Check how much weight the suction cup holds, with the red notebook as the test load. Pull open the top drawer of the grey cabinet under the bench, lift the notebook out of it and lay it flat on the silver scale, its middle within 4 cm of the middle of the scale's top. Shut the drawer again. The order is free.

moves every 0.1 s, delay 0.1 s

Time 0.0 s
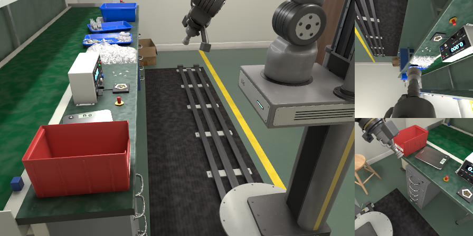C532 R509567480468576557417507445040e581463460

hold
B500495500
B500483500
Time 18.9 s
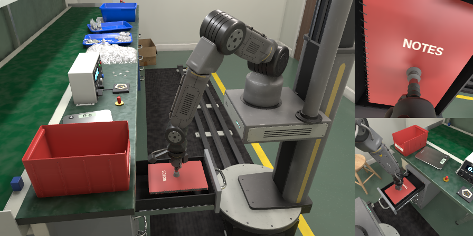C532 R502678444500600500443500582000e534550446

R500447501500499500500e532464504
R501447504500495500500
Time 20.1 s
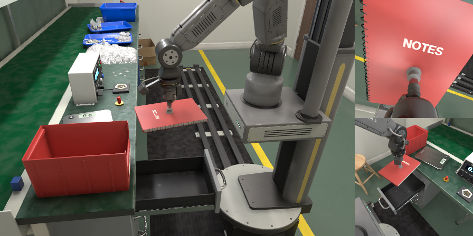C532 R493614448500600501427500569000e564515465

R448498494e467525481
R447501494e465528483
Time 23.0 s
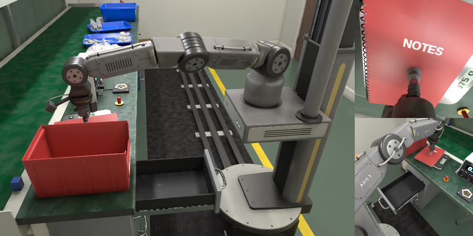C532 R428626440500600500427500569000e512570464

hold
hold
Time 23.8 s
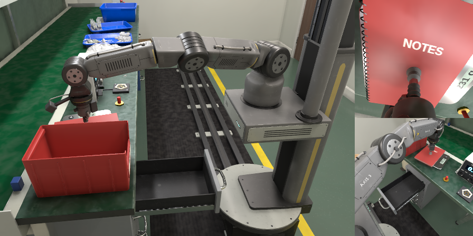C532 R428626440500600500427500569000e512570464

hold
hold
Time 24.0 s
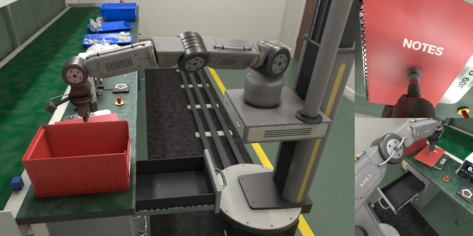C532 R428626440500600500427500569040e512570464

hold
hold
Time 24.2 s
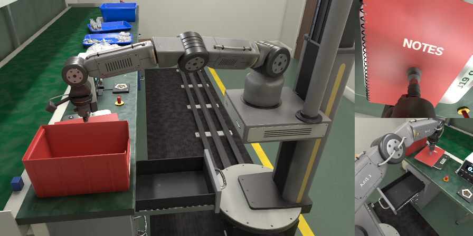C532 R428626440500600500427500569040e512570464

R500498500
R500493500
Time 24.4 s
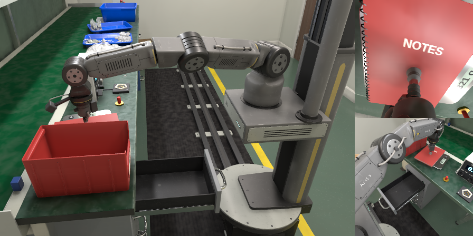C532 R428626440500600500427500569040e512570464

R501486500
R506479499499499501500
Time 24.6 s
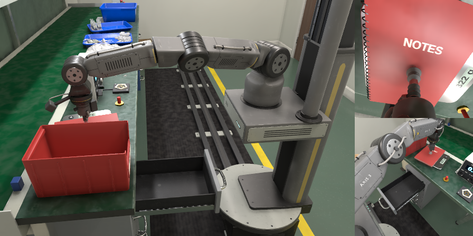C532 R428625440500600500427500569040e512570464

R513477498498498503500
R523484497498498505500
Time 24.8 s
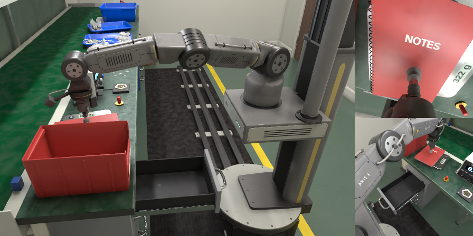C532 R429621440500600500427500568040e514565463

R530492497497498506500
R536496497496497507500
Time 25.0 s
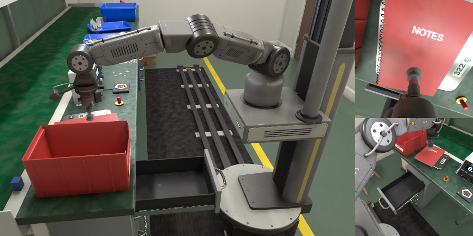C532 R434617439496600498426499567040e520554460

R544498497495496509500
R552500496495495511500e550450501
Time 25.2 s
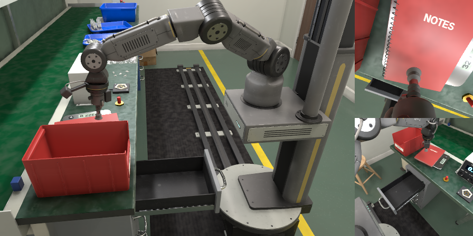C532 R442616438490599494425497566040e529543458

R555501495495495511500e549456507
R554502495495495510500e544462514
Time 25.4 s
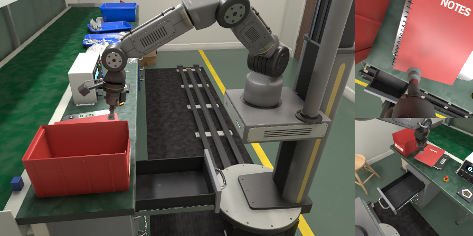C532 R453616437482598489423493563040e540531458

R554502496495495510500
R553504494496495511500
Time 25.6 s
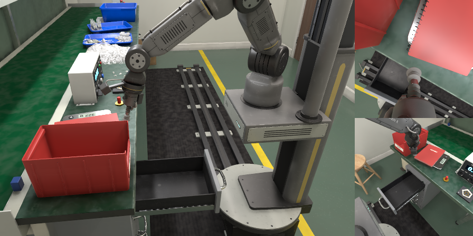C532 R465616436474595484421489560040e550523461

R552508492497495512500
R551512490498494512500
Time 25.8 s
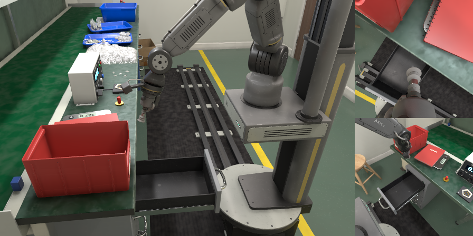C532 R477616435467592480420484558040e558516466

R550515489500494513500
R548520487502494514500
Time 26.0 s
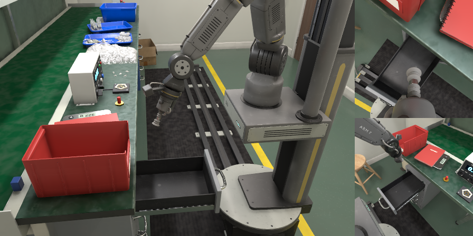C532 R488619433459588476419477554040e564513470

R545524484503494514500e514503483
R543527484504494515500e513509473
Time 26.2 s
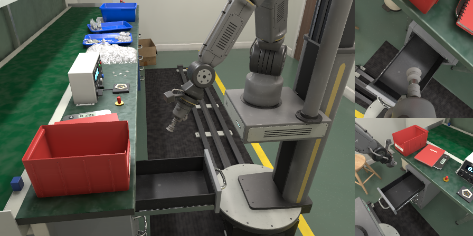C532 R499623430451584475420468550040e568512469

R541529483506494515500
R540530482506494515500
